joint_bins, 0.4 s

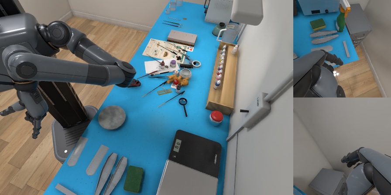R joints -7 90 24 129 -105 44 -79, 512 -191 344, 43 74 -52, 85 -53 -5, 96, tips 17 -13 122, 29 106 123, 6 107 125, -18 107 121. L joints 49 48 -22 133 -107 106 -44, 379 13 280, -1 -75 -66, -60 -52 61, 71, tips 17 13 122, 29 -105 124, 6 -43 75, -13 -40 67. Torso joints 587. Camera 777 290 774, -54 24 -81, 41 91 0

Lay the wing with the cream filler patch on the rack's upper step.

129 128 128 128 129 128 128 255 128 128 128 128 128 128 128 128 128 128 128 128 189 135 50 121 130 127 145 188 128 128 128 128 128 128 128 128 128 128 128 128 127
